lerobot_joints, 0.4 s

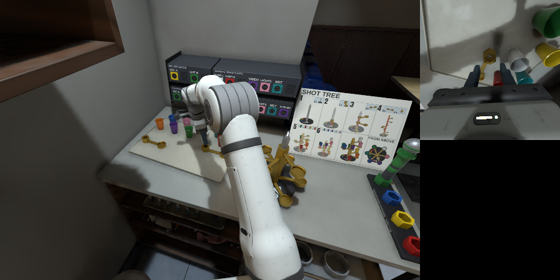R joints -12 41 75 -13 67 107, 685 90 77, -1 -21 -98, 100 0 -1, 44. Torso joints 379. Base. Head -6 39. Camera 10 141 621, 77 -8 -63, -11 -99 0
{"j1.pos": -12.3, "j2.pos": 41.2, "j3.pos": 74.9, "j4.pos": -12.7, "j5.pos": 67.3, "j6.pos": 107.2, "grip.pos": 40, "t1.pos": 378.9, "forward.pos": 0.0, "left.pos": 0.0, "turn_left.pos": 0.0, "pan.pos": -6.2, "tilt.pos": 39.2}

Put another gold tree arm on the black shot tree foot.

{"j1.pos": -12.3, "j2.pos": 41.6, "j3.pos": 76.2, "j4.pos": -13.0, "j5.pos": 65.0, "j6.pos": 107.3, "grip.pos": 40, "t1.pos": 378.9, "forward.pos": -0.1, "left.pos": 0.0, "turn_left.pos": 0.0, "pan.pos": -6.2, "tilt.pos": 39.2}
